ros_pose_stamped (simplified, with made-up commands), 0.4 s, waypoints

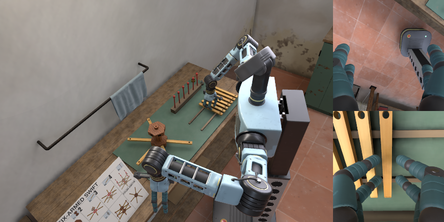R 271 -435 63, -1 0 -100, 50 87 0, 23, tips 19 -20 131, 19 19 131, -19 19 131, -19 -19 131. L 390 418 482, 0 0 -100, 0 -100 0, 112, tips 19 66 131, 19 -66 131, -19 -66 131, -19 66 131. Base. Camera 199 839 1404, 20 -65 -73, -98 -17 -11
right_pose: {position: {x: 0.2705, y: -0.4352, z: 0.0628}, orientation: {x: -0.256, y: -0.967, z: 0.000, w: 0.003}}
right_gripper: {position: 0.0226}
right_thumb: {thumb_x: 0.0189, thumb_y: -0.0197, thumb_z: 0.1310}
right_index: {index_x: 0.0186, index_y: 0.0191, index_z: 0.1309}
right_middle: {middle_x: -0.0186, middle_y: 0.0194, middle_z: 0.1308}
right_ring: {ring_x: -0.0186, ring_y: -0.0192, ring_z: 0.1308}
left_pose: {position: {x: 0.3903, y: 0.4180, z: 0.4825}, orientation: {x: -1.000, y: -0.001, z: 0.000, w: 0.000}}
left_gripper: {position: 0.1117}
left_thumb: {thumb_x: 0.0186, thumb_y: 0.0661, thumb_z: 0.1311}
left_index: {index_x: 0.0186, index_y: -0.0661, index_z: 0.1310}
left_middle: {middle_x: -0.0186, middle_y: -0.0661, middle_z: 0.1310}
left_ring: {ring_x: -0.0186, ring_y: 0.0661, ring_z: 0.1310}
base: {forward: 0.0000, left: 0.0000, turn_left: 0.000}

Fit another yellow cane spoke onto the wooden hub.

right_pose: {position: {x: 0.2713, y: -0.4342, z: 0.0422}, orientation: {x: -0.257, y: -0.966, z: -0.001, w: -0.002}}
right_gripper: {position: 0.0227}
right_thumb: {thumb_x: 0.0189, thumb_y: -0.0199, thumb_z: 0.1310}
right_index: {index_x: 0.0186, index_y: 0.0196, index_z: 0.1311}
right_middle: {middle_x: -0.0186, middle_y: 0.0194, middle_z: 0.1311}
right_ring: {ring_x: -0.0186, ring_y: -0.0198, ring_z: 0.1311}
left_pose: {position: {x: 0.3901, y: 0.4180, z: 0.4825}, orientation: {x: -1.000, y: -0.001, z: 0.000, w: 0.000}}
